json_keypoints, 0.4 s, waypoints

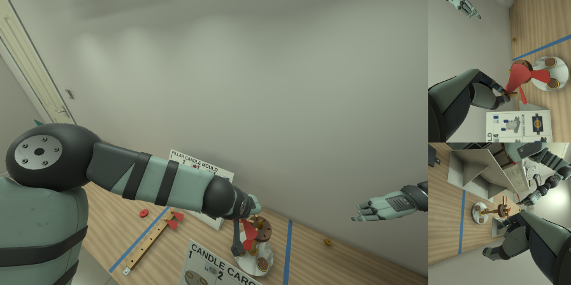R 442 -437 321, 35 11 -93, -28 96 1, 33, tips 13 7 104, 13 71 105, 5 36 62, -9 34 55. L 427 -65 310, 31 21 -93, -42 91 6, 0, tips 13 -30 104, 14 -46 106, 5 -37 53, -9 -36 46. Base. Camera 143 5 747, 86 7 -51, 8 -100 0
{"right": {"points": [399.7, -449.9, 432.8, 449.5, -462.6, 321.1, 434.6, -411.2, 321.5], "thumb": [12.6, 7.5, 104.5], "index": [12.6, 70.9, 105.5], "middle": [5.3, 36.3, 61.9], "ring": [-8.7, 33.9, 55.4]}, "left": {"points": [389.0, -90.4, 421.4, 422.3, -56.0, 310.9, 430.7, -74.1, 309.6], "thumb": [12.6, -29.9, 104.4], "index": [13.6, -45.6, 105.5], "middle": [5.4, -37.5, 52.7], "ring": [-9.0, -35.7, 46.5]}, "base": [0.0, 0.0, 0.000]}

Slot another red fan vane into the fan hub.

{"right": {"points": [400.0, -450.1, 432.4, 449.8, -462.9, 320.7, 434.9, -411.2, 321.0], "thumb": [12.7, 6.8, 104.5], "index": [12.5, 71.4, 105.5], "middle": [5.3, 36.2, 61.6], "ring": [-8.0, 34.3, 54.8]}, "left": {"points": [376.4, -160.7, 388.7, 408.7, -135.5, 275.4, 415.8, -154.7, 275.0], "thumb": [13.7, -40.8, 101.0], "index": [15.5, -34.2, 101.2], "middle": [5.4, -37.4, 52.5], "ring": [-9.1, -35.8, 46.4]}}
